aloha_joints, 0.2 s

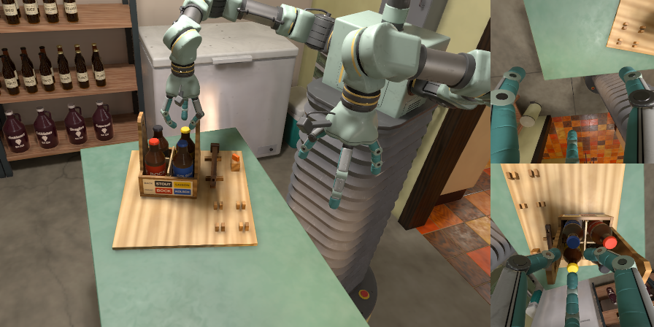R joints 109 41 -110 89 -107 100 -96, 547 -265 266, 0 -1 -100, 33 -94 1, 40, tips 0 -28 147, 24 14 147, -24 14 146. L joints 121 35 -106 79 -107 120 -86, 545 245 411, -1 0 -100, 7 -100 0, 142, tips 0 82 147, 71 -41 147, -71 -41 147. Torso joints 485. Base. Camera 1089 536 860, -57 -56 -61, -75 66 8
[2.109, 0.619, -1.857, 1.374, -1.864, 2.091, -1.497, 1.00, 0.000, 0.082, 0.147, 0.071, -0.041, 0.147, -0.071, -0.041, 0.147, 1.895, 0.711, -1.928, 1.545, -1.869, 1.742, -1.672, 0.28, 0.000, -0.028, 0.147, 0.024, 0.014, 0.147, -0.024, 0.014, 0.146, 0.485, 0.000, 0.000, 0.000]

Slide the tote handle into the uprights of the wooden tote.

[2.109, 0.619, -1.857, 1.375, -1.864, 2.091, -1.496, 1.00, 0.000, 0.082, 0.147, 0.071, -0.041, 0.147, -0.071, -0.041, 0.147, 1.987, 0.805, -1.940, 1.700, -1.880, 1.800, -1.643, 0.28, 0.000, -0.028, 0.147, 0.024, 0.014, 0.146, -0.024, 0.014, 0.146, 0.485, 0.000, 0.000, 0.000]
